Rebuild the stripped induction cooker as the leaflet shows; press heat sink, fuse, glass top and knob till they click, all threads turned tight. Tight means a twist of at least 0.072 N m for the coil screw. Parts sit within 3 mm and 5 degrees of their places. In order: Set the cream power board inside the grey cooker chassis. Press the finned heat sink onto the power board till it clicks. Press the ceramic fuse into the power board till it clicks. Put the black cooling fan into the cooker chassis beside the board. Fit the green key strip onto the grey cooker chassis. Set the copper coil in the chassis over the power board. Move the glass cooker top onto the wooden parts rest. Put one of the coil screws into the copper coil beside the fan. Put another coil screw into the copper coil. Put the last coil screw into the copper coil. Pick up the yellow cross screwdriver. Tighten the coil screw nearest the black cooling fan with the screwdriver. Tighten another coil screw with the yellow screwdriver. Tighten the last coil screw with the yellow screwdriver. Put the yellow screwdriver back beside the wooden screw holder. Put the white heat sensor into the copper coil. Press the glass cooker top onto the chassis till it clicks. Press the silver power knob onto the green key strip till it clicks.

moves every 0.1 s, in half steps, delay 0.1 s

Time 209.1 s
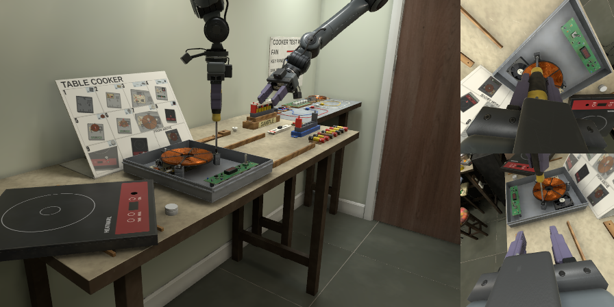C518 R532553557443554438426500567046e628464607 L491552524500600499500499400031e485443462

hold
L500504500500522500500
L500504500500544500500
L500504500502552500500
L500504500502552500500e494484509
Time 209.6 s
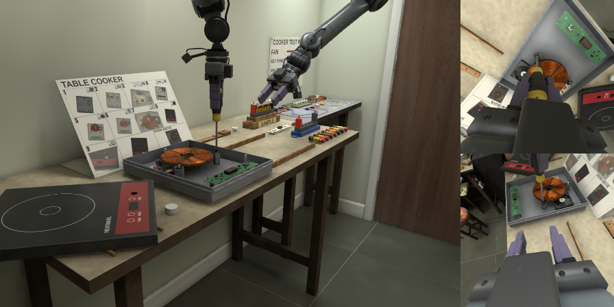C518 R532553558443554438426500567046e628464607 L492552524500600499478499403031e485442464

L500504500502552500500
L502504500500552502500
L502504500500552502500
L500504500502554500500
L500504498502554500500
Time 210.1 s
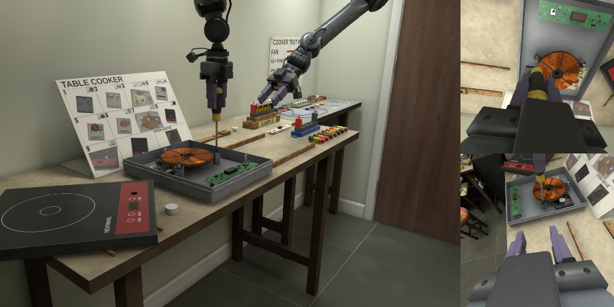C518 R532553558443554438426500567046e628464607 L492552524500600499433499425031e483438466

L502504500502552502500
L502504500500552502500
L500504500500552500500
L500504500500552500500
L500504500500552500500e499484516
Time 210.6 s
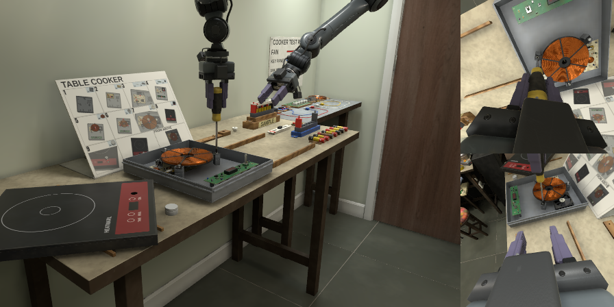C518 R532553558443554438426500567046e628464607 L491552524500600500406500467031e483434469

L500504500500552500500
L500504498502552500500
L502504498502552502500e500498502
L502504500500554502500
L500504500500554500500e502502502
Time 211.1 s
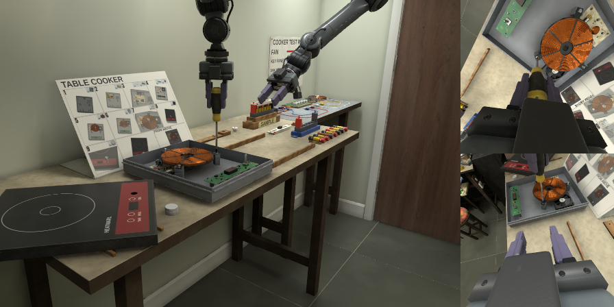C518 R532553557444554438426500567046e628464607 L492552524500600500402500521031e482430472

L500504500500552500500e501508494
L500504498502552500500
L500504498502554500500e500504500
L502504500500554502500e502506500
L502504500500552502500
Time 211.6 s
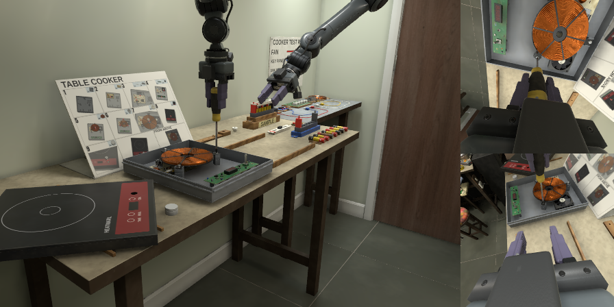C518 R532553557444554438426500567046e628464607 L492552524500600500421500561031e482431471

L500504500500540500500
L500500500500494500500
hold
hold
hold
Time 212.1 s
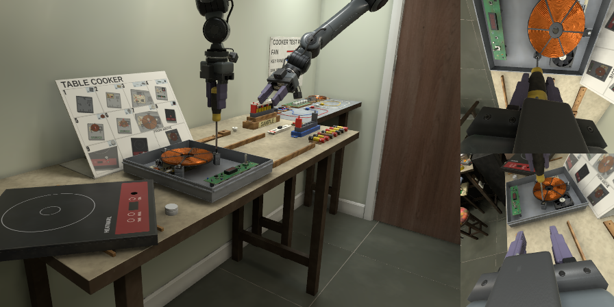C518 R532553557444554438426500567046e628464607 L492552524500600500429500570031e482431471

hold
L500502500500524500500
L500504500500550500500
L500504498500558502500
L500504498502558502500
L500504498500538500500
